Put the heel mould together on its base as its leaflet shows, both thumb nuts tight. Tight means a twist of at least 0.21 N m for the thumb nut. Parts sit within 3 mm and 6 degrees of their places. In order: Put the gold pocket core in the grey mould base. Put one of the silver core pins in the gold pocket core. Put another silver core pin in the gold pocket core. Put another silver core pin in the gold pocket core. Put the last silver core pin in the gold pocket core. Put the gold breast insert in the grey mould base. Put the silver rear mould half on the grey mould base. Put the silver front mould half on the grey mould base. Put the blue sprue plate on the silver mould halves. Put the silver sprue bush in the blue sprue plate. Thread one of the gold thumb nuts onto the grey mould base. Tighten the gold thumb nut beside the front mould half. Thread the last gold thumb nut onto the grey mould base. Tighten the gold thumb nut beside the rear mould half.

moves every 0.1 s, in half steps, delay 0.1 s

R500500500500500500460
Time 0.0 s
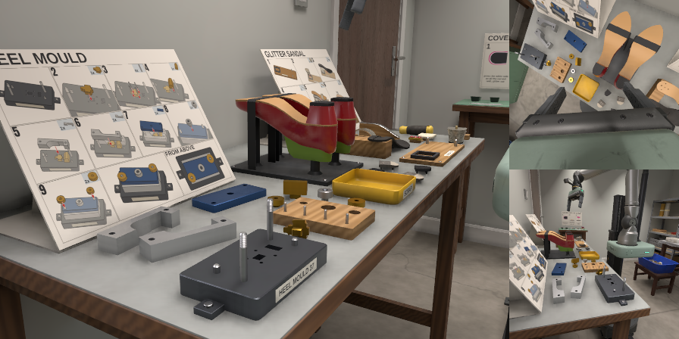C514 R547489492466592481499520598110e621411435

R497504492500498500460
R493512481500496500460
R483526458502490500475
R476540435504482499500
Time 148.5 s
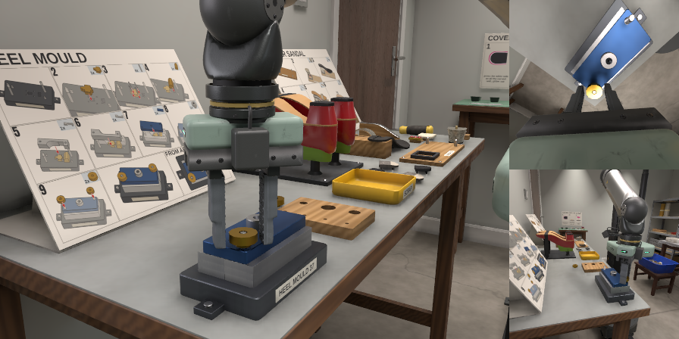C514 R498551362499600500590501543038e548452426

R500500500500400500500
R500500500500440500500
R500500498500480500500
hold
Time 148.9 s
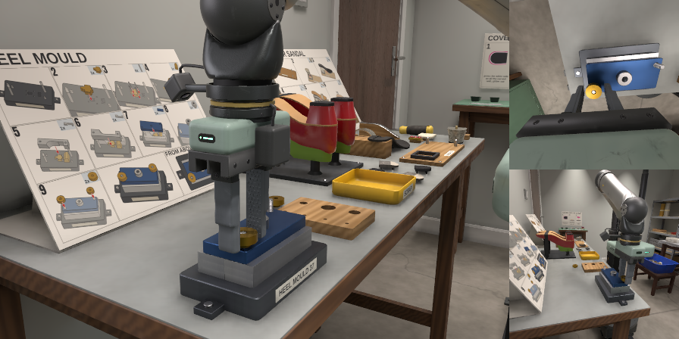C514 R498551362499600500551500586038e545455429

R500500502
R500500502500504500462
R500500500500516500500
R500500500500534500500
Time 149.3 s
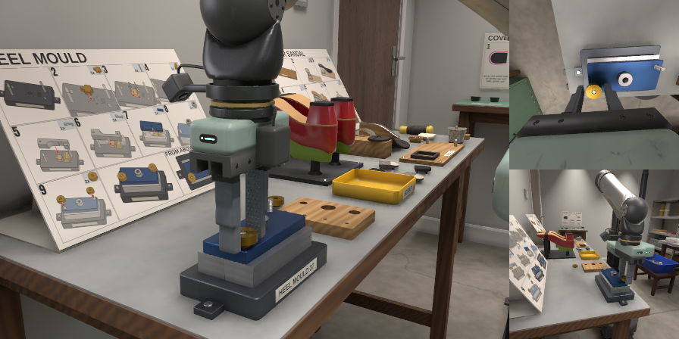C514 R498551362499600500554500584038e546455429

R500500500500566500500
R500500500500594500500e511482480
R502500500500604500500
R500500500498608500500
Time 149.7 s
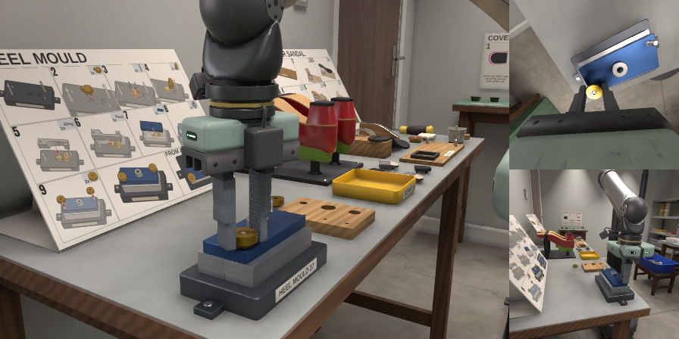C514 R498551362499600500590501543029e548451425

R500500498498608500500
R500500498500608500500
R500500498500608500500e516486473
R500500498500608500500
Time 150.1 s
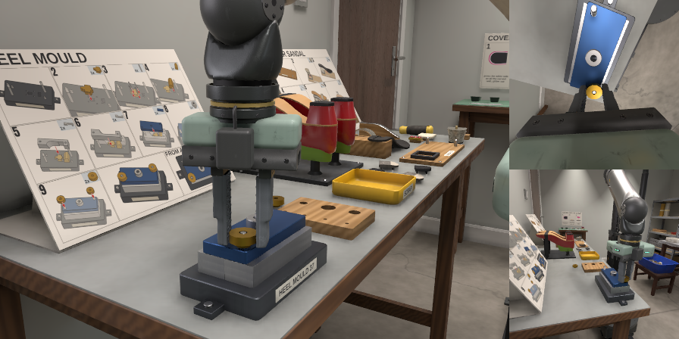C514 R498551362499600500593501462029e552447418

R500500500498608500500
R498500500498608500500
R498500500500608500500
R498500500500608500500e514490474
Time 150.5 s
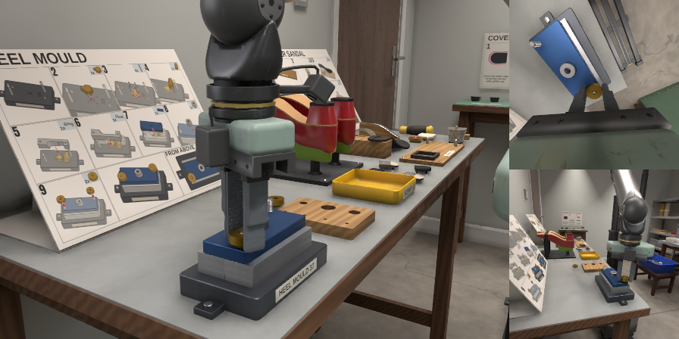C514 R498551362500600500535500406029e556444411

R498500500500608500500
R498500500500608502500
R498500500500608502500
R498500500498608500500
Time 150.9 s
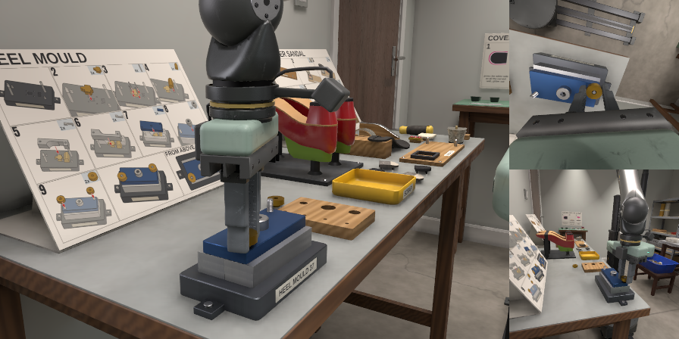C514 R498552362500600500454500411029e560442404

R498500502498608500500e514496476
R498500502500608502500
R498500502500608502500
R500500502500608502500
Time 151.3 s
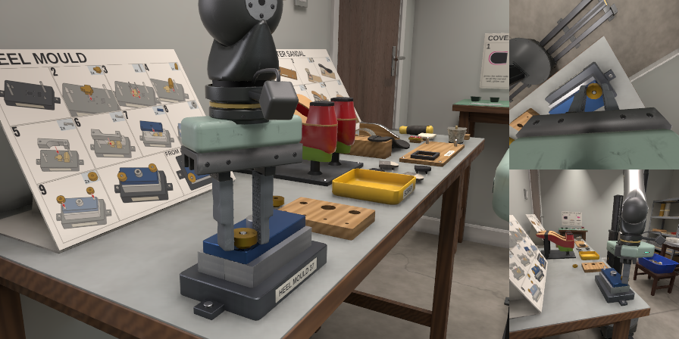C514 R498552362500600500403500474029e563441398

R500500502500608502500e514498474
R500498502500600500500
R500498502500562500500
hold
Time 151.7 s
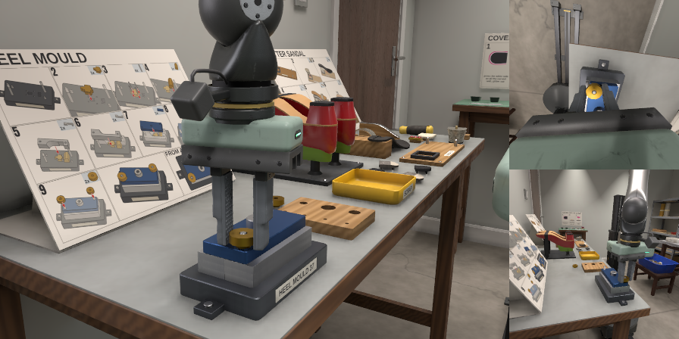C514 R498552362500600500412500548029e566441393

R500498502500504500500
hold
hold
R500500502500482500510
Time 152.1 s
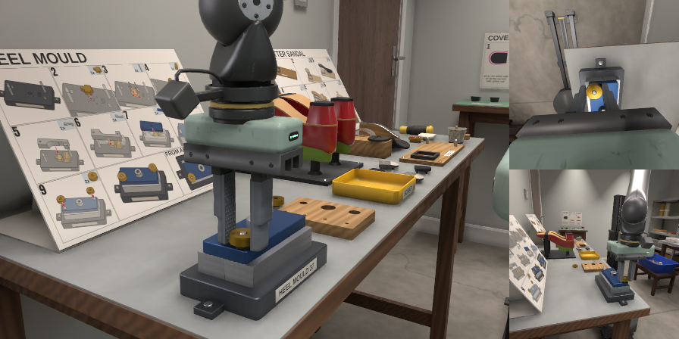C514 R498552362499600500415500552029e566441392

R500500502502462500500
R500500502502434500500
R502502498500406500500
R500500500500394500500
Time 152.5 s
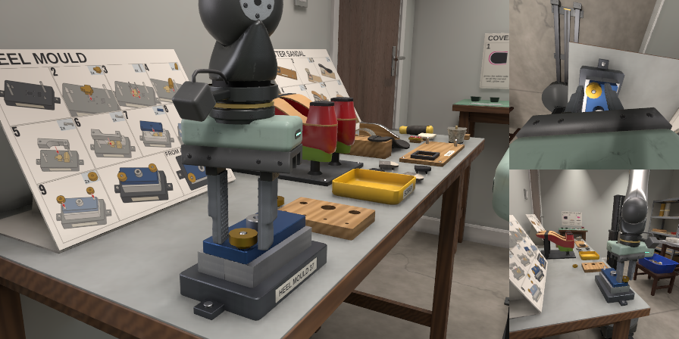C514 R498552362499600500401499516039e564441396

R500500500500392500500e481502535
R500500500500392500500
R500500500500392500500
R502500498502392500500
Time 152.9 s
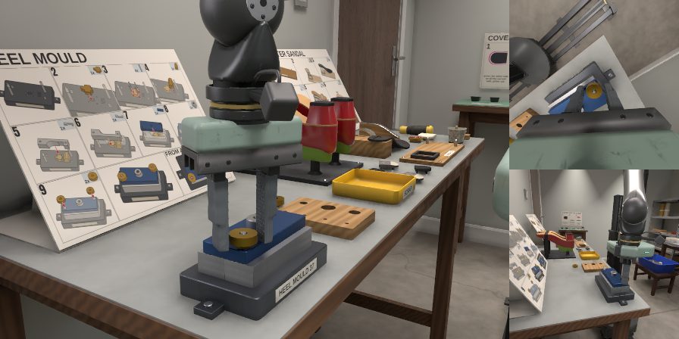C514 R498552362499600500422499437039e560441403

R500500500502392500500e481508533
R500500500500392500500
R500502502500394500500
R502502500502392500500
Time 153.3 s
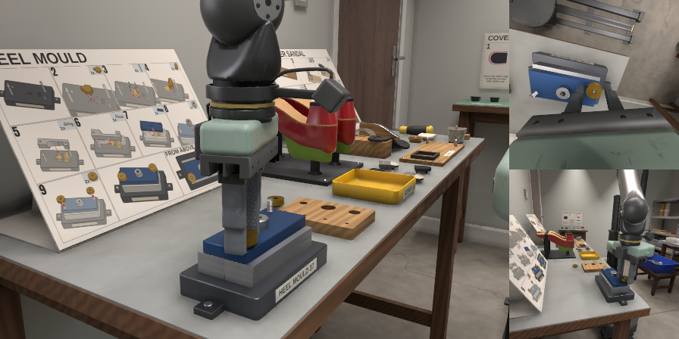C514 R498552362499600500493500400039e557443410

R500500500502392500500
R498500500502392500500e479516534
R500500500502392500500
R500500500500392500500
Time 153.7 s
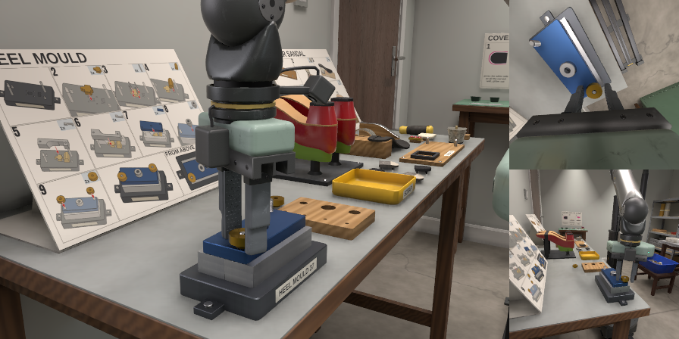C514 R498552362499600500570501428039e553446417

R502500500500394498500
R500500500502394500500
R500500500500392500500e481522531
R500500500500392500500
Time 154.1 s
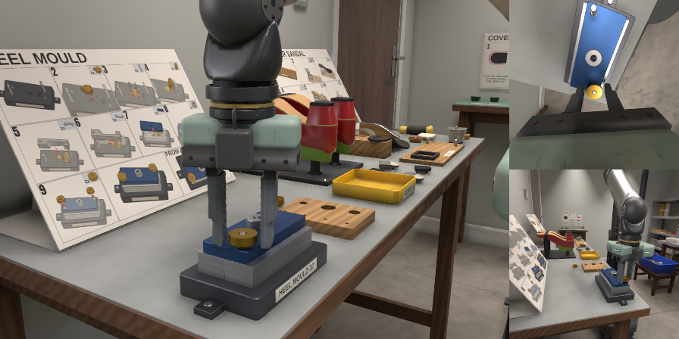C514 R498552362499600500600501503039e549450423

R498500500500392500500
R502500498502392500500e482526527
R500502500502400500500
R498500502500438500500
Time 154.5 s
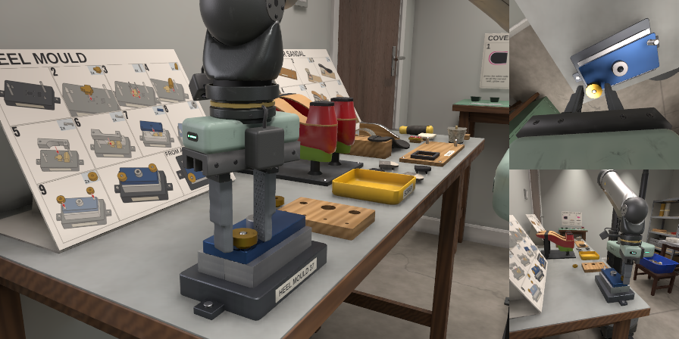C514 R498552362500600500566500575039e545455429

hold
hold
hold
R500502498500516500461
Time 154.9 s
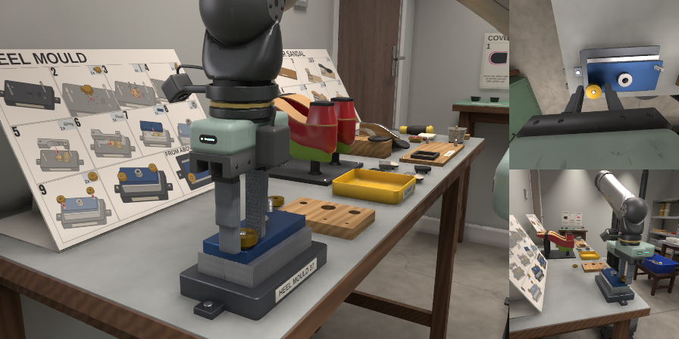C514 R498552362500600500551500586039e545456430

R500502500500536500500
R500500500500566500500
R500500500500594500500
R500500500500606500500e517478477
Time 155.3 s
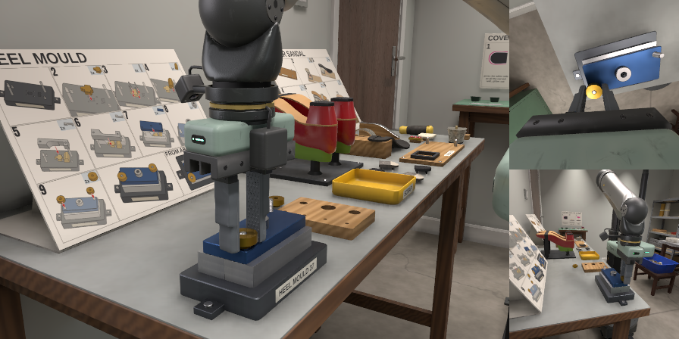C514 R498552362500600500580500561029e547452426

R500500500500608500500
R500498500500608500500
R500498500500608500500e516480475
R500498500500608502500
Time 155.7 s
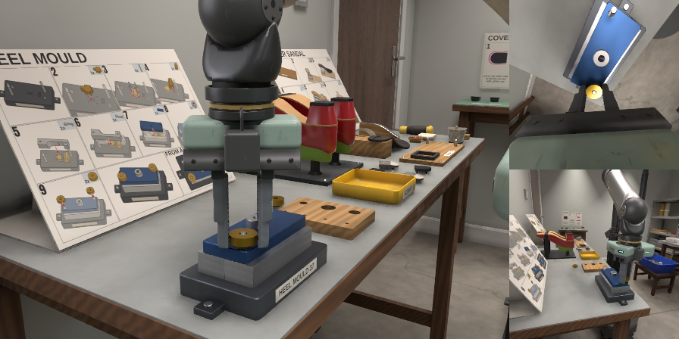C514 R498552362500600500598500482029e551448420

R500498500500608502500
R500498500500608500500
R500498500498608500500e516488473
R500498500500608500500
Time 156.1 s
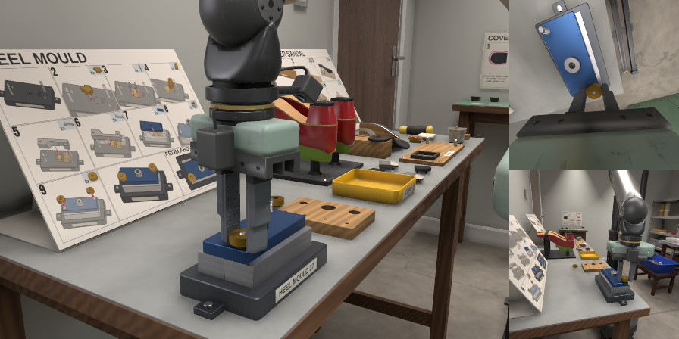C514 R498552362500600500553500415029e555445413

R500498500500608500500
R500498500498608500500
R500498500500608502500e516490473
R500498500500608502500
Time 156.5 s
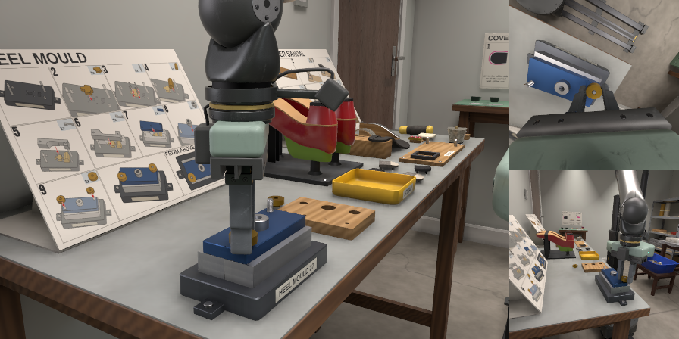C514 R498552362500600500473500404029e558442406

R500498500498608500500
R500498500498608500500
R500498500498608500500
R500498500500608502500
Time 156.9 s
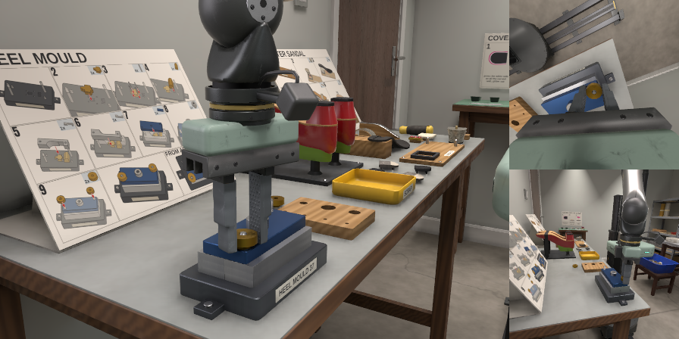C514 R498552362500600500411500455029e562441399

R500498500500608502500e516498473
R500498500500608500500
R500498500498600500500
R500498500500560502500
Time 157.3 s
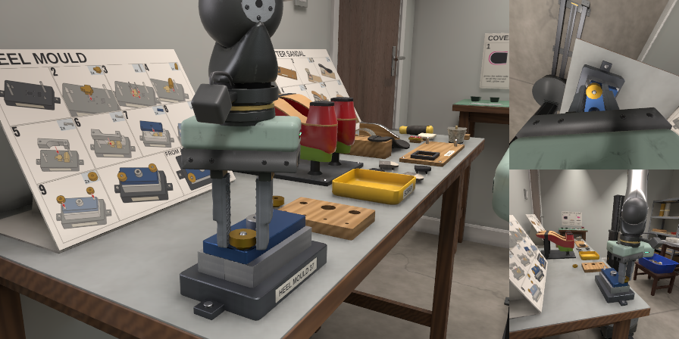C514 R498552362500600500406500535029e565441393

R500498500500520500500
R500498500500504500500
hold
hold
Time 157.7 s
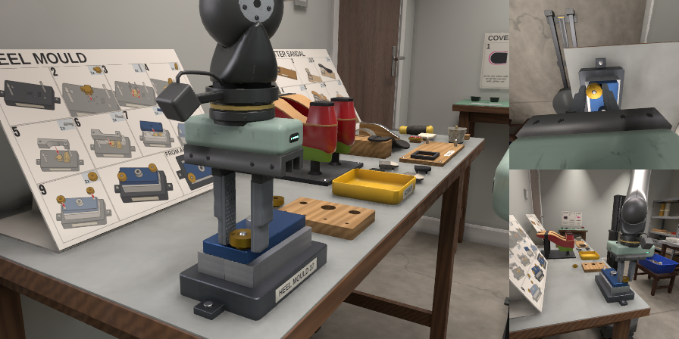C514 R498552362499600500414499552029e566441392

hold
hold
R500496500
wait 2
R500496500500484500510
R500498500500464500509
R500498502500432500500
R500502500502404500500
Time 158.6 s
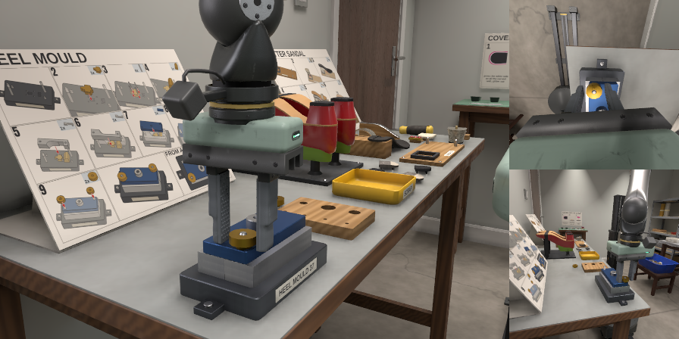C514 R498552362499600500406499533038e565441394

R500500500502394500500e481500535
R502500500500390500500
R500500502500390500500
R500500500502392500500
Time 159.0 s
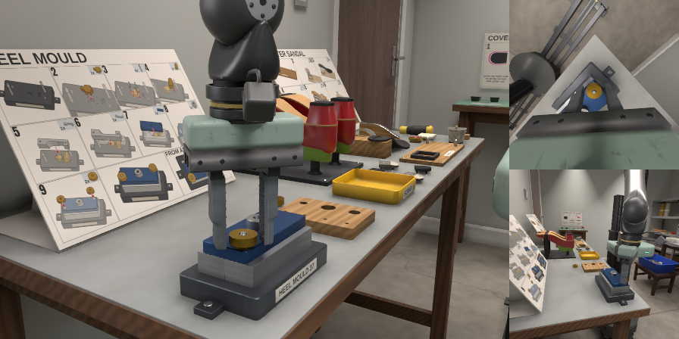C514 R498552362499600500411499454038e561441402

R500502500502392500500
R500502500500390498500
R500500500500392498500e479510538
R500500500500392500500
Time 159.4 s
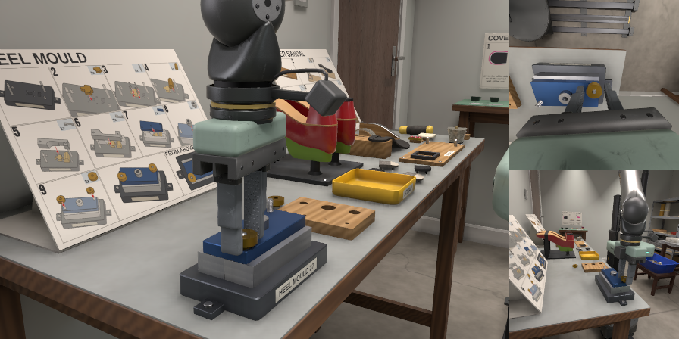C514 R498552362499600500475500403038e557443409

R500500500502390500500
R500500500502390500500
R500500500500392500500e481514535
R500500500500390500500
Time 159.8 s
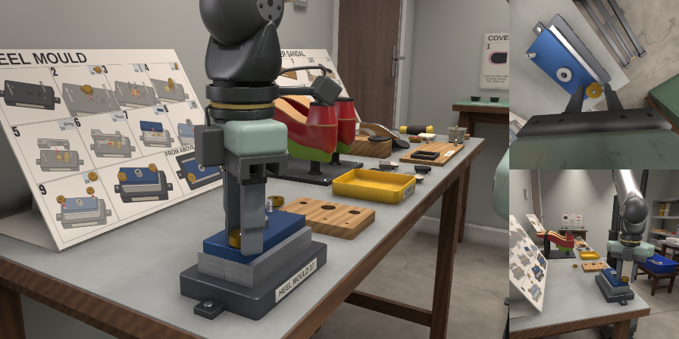C514 R498552362499600500556501417038e553445415

R500500500500392500500
R500502500502392500500
R500500500502390500500e481520531
R500500500500398500500
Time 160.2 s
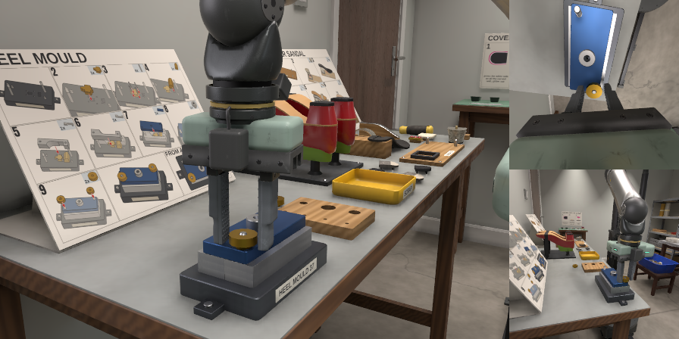C514 R498552362499600500599501486038e549449422

R500500500500438500500
hold
R500500498500498500500
hold
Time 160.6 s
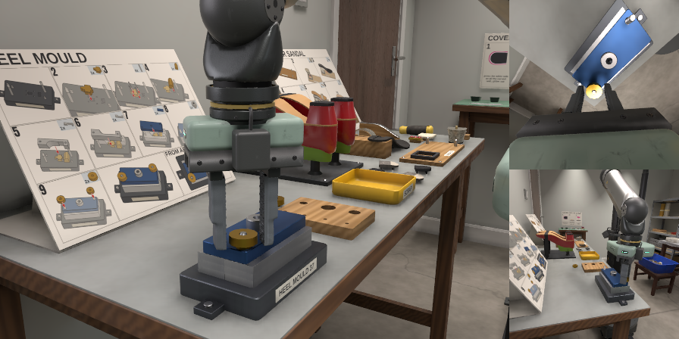C514 R498552362499600500597501525038e548451424

R500500500500504500462
R500500500500516500500
R500500500500534500500
R500500500500566500500
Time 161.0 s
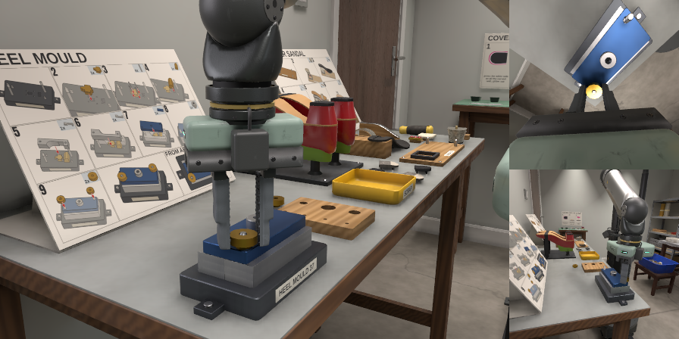C514 R498552362499600500599500516029e549450423

R500500500498594500500e515484479
R500500500498606500500
R500500500500608500500
R500500500500608500500
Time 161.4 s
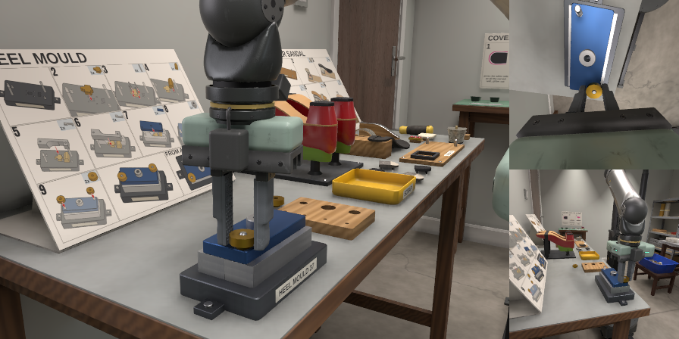C514 R498552362499600500585500448029e553446417

R500500500500608500500e516488473
R500500500500608500500
R500498500500606500500
R500498500500586500500
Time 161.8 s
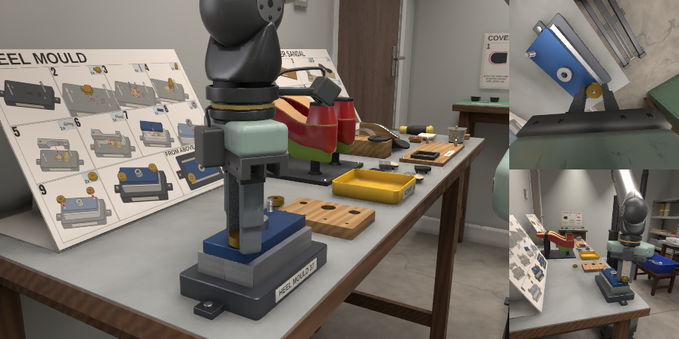C514 R498552362499600500519500402029e556444410

R500498500500564500500
R500498500500556500500
R500498500498556500500
R500498500498556500500e507496491
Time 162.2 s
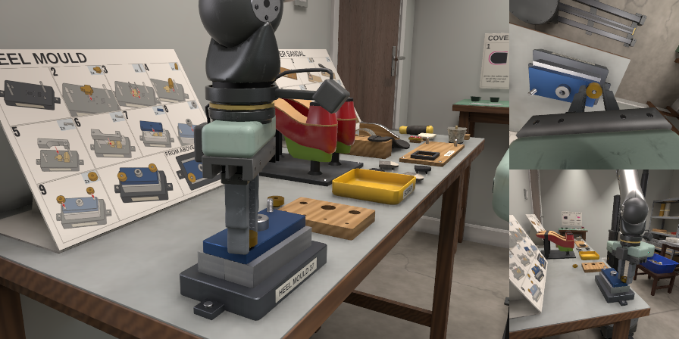C514 R498552362500600500468500405029e559442406

R500498500500554500500
R500498500500554500500
R500498500500554500500
R500498500500556502500
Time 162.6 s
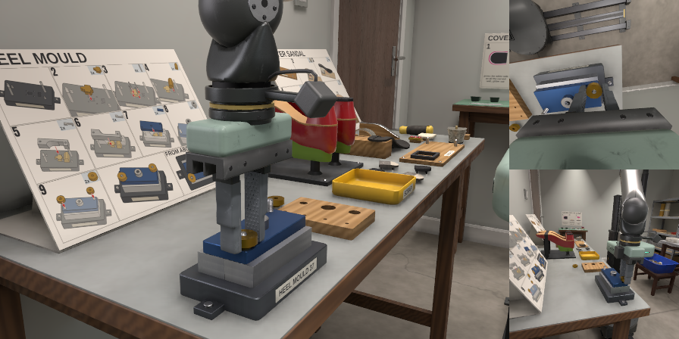C514 R498552362500600500432500426029e560442403

R500498500500556502500
R500500500500556500500
R500500500498554500500e505498491
R500500500498554500500
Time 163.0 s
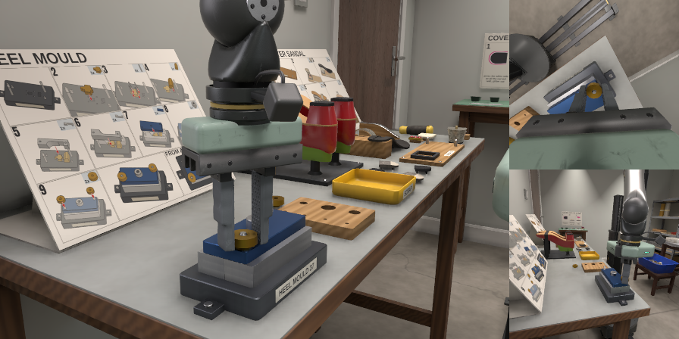C514 R498552362499600500408500461027e562441400

R500500500500556500500
R500500500500558500500
R500500500500556500500
R500500502500542500500
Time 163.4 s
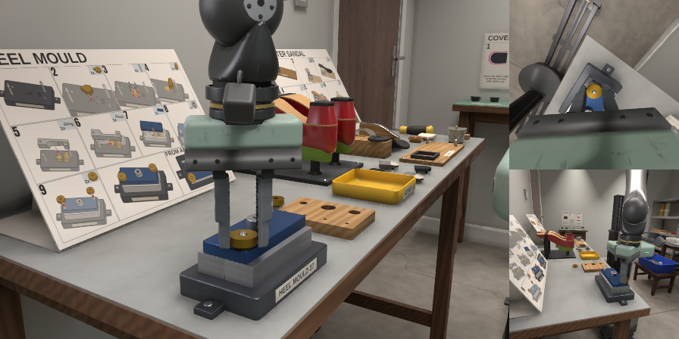C514 R498552362500600500400500501029e564441396

R500500500500528500500
R500500500500522500500
R500500500500520500500
R500500500500520500500
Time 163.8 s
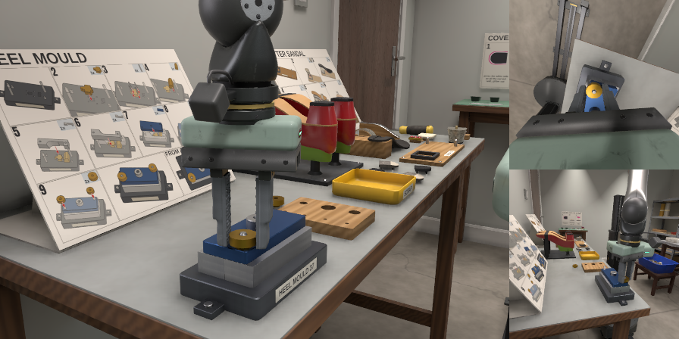C514 R498552362500600500402500522029e565441394

R500500500500522500500
R500500500500534500500
R500500500500546500500e505500493
R500500500500532502500
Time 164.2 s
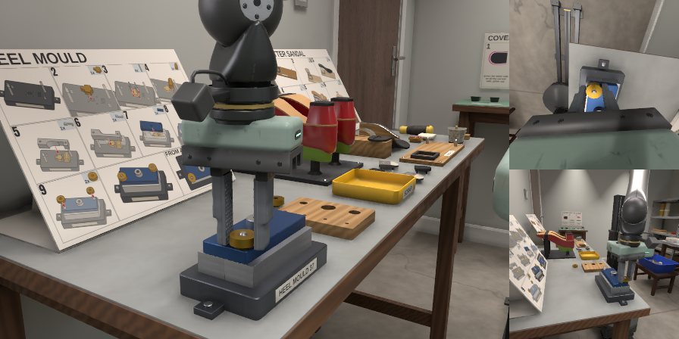C514 R498552362500600500410500543029e566441393

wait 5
R500502500
hold
hold
R500502500500510500500
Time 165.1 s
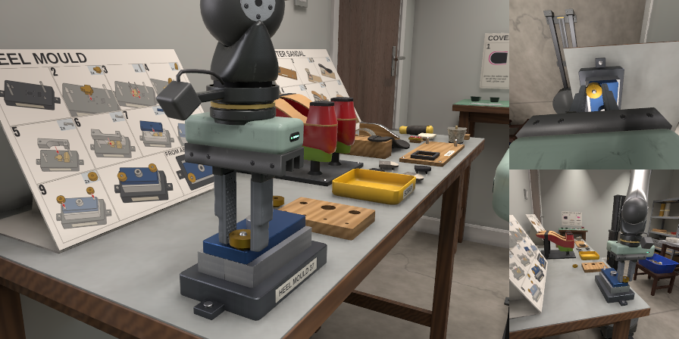C514 R498552362499600500414499552028e566441392

R500502500500520500500
R500502500500516500500
hold
hold
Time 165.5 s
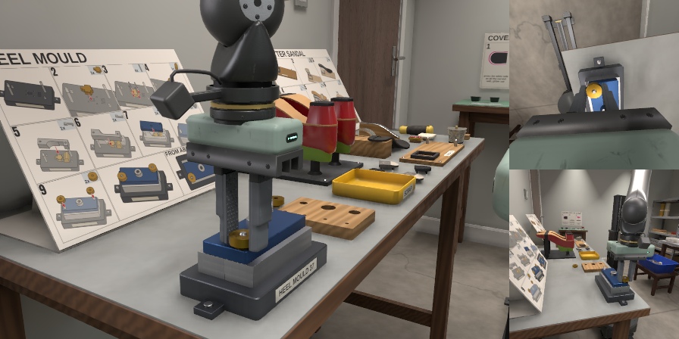C514 R498552362499600500420499560027e566441392

R500502500500512500500
R500502500500522500500
R500502500500518500500
hold
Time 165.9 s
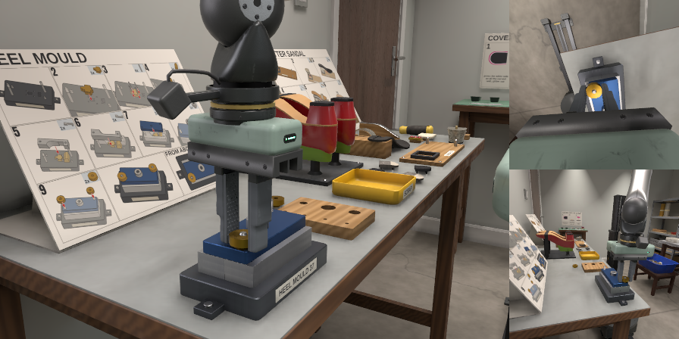C514 R498552362499600500425499566028e567441391

hold
R500502500500516500500
R500502500500526500500
R500500500500518500500
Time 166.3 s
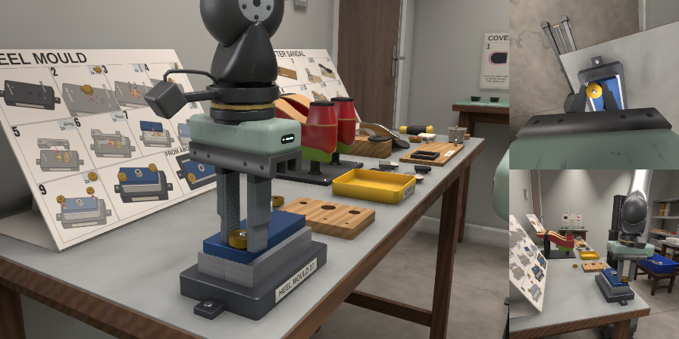C514 R498552362499600500430499571028e567442390

R500500500500508500500
hold
hold
R498500500500514500500
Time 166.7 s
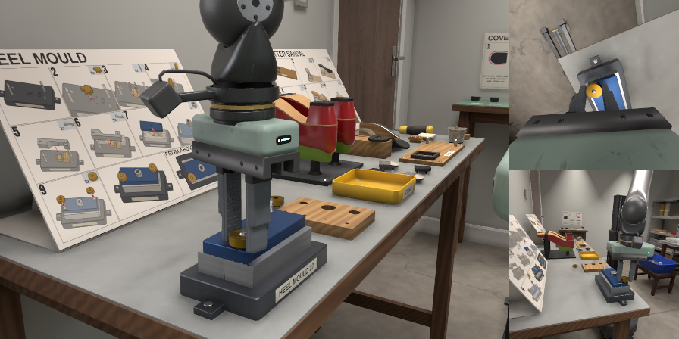C514 R498552362500600500433500575028e567442390

R498500500500524500500
R500500500500518500500
hold
hold
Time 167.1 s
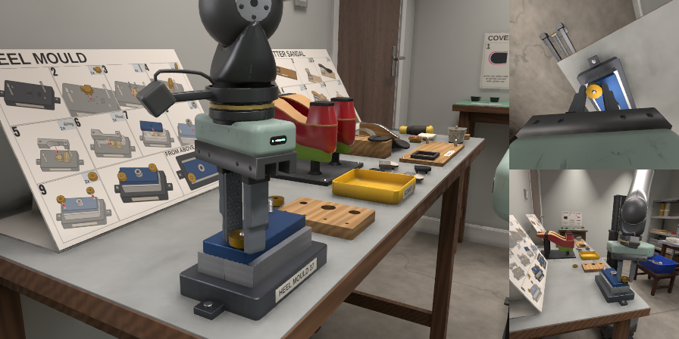C514 R498552362500600500442500581029e568442389

R500500500500502500515
hold
hold
hold
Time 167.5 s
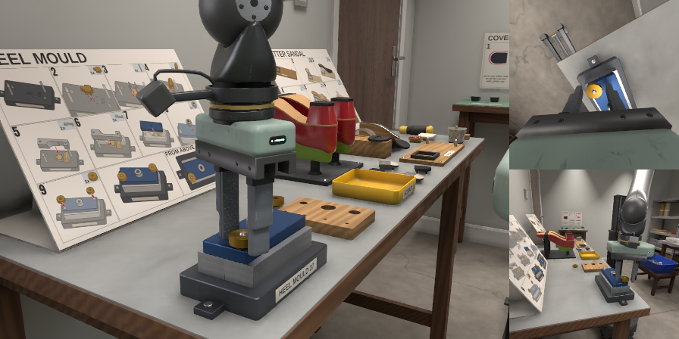C514 R498552362500600500442500582044e568442389

hold
hold
R500486502
R501472504500496500500
R503466518500476500500
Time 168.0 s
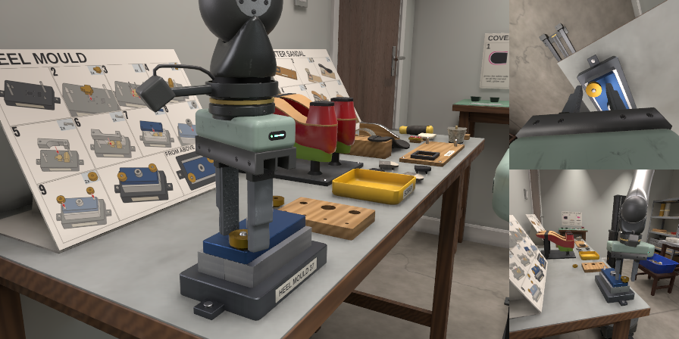C514 R498549362500600500441500581044e569440389

R503472532500452500500
R504484540500436500500
R506494540500430500500
R506498538500428500500
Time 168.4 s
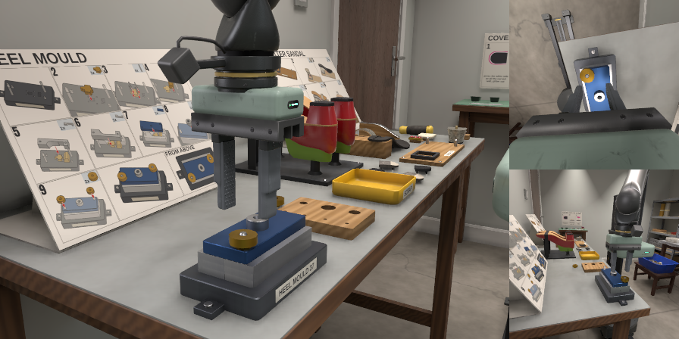C514 R499545370499600500412500548044e570436397

R505500536500426500500
R505502532500426500500
R505502530500426500500
R505502530502426500500
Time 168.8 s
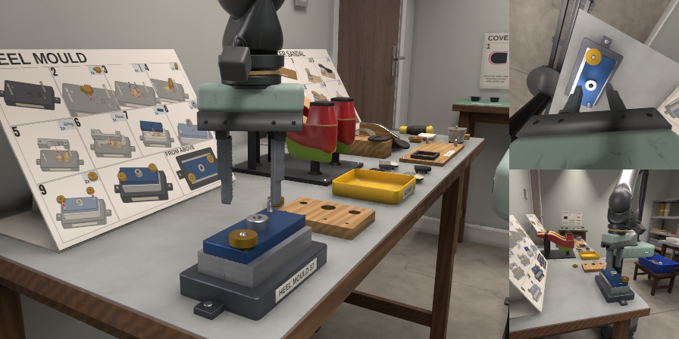C514 R500545378499600499400499492044e569433405

R505500530502426500500
R505500530500428498500
R505502530500428498500e492496542
R505502530500426500500
